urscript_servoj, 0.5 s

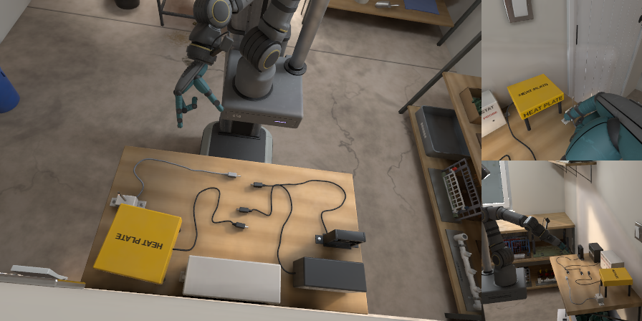R joints 46 -29 7 130 35 40 21, 390 -136 242, 53 44 -72, 48 -86 -17, 61, tips 13 -11 103, 13 89 104, 5 36 63. Torso joints 497. Base. Camera 754 -69 751, -46 6 -89, -8 99 11
servoj([0.8068, -0.5081, 0.1142, 2.2677, 0.6190, 0.6996, 0.3578])
rq_move(63)
set_thumb([0.013, -0.011, 0.103])
set_index([0.013, 0.089, 0.104])
set_middle([0.005, 0.036, 0.063])
set_torso([0.497])
set_base([0.000, 0.000, 0.0000])

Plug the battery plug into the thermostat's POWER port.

servoj([0.2271, -0.2934, -0.0927, 2.2000, 0.0211, 0.7338, 0.4826])
rq_move(61)
set_thumb([0.013, -0.010, 0.103])
set_middle([0.004, 0.037, 0.063])
